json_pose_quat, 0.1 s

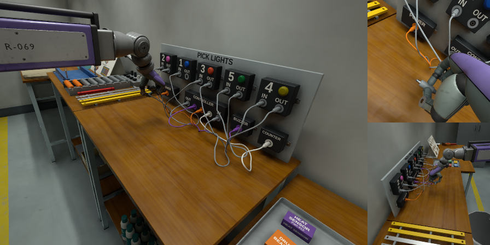R 629 128 117, -17 18 -97, 98 6 -16, 0, tips 19 37 105, 19 57 103, 7 32 69, -8 29 64, -17 31 56. Base. Camera 233 -510 390, 61 64 -46, 74 -67 6
{"arm": {"position": [0.629, 0.128, 0.117], "rotation": [0.124, -0.686, -0.717, -0.004], "gripper": 0.000, "thumb": [0.019, 0.037, 0.105], "index": [0.019, 0.057, 0.103], "middle": [0.007, 0.032, 0.069], "ring": [-0.008, 0.029, 0.064], "little": [-0.017, 0.031, 0.056]}, "base": [0.000, 0.000, 0.000]}

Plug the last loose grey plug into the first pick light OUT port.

{"arm": {"position": [0.643, 0.126, 0.132], "rotation": [0.132, -0.779, -0.611, -0.037], "thumb": [0.022, 0.064, 0.082], "index": [0.025, 0.034, 0.083], "middle": [0.007, 0.032, 0.070], "ring": [-0.009, 0.029, 0.062], "little": [-0.017, 0.031, 0.057]}}
